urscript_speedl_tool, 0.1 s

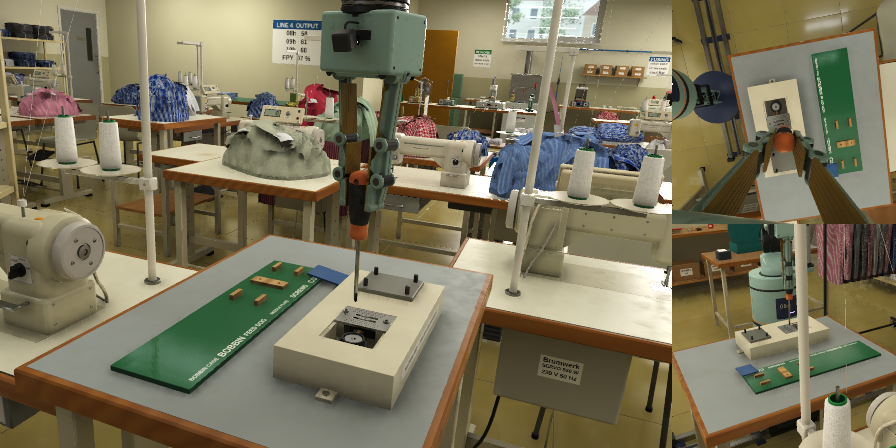R 47 169 761, 0 100 0, -77 0 64, 32. Base. Camera 417, 2 28 96, 100 -5 0

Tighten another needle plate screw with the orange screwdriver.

speedl(in_tool([0.005, 0.016, 0.003, 0.03, 0.07, -1.51]), a=5)
rq_move(255)
set_base([0.000, 0.000, 0.00])
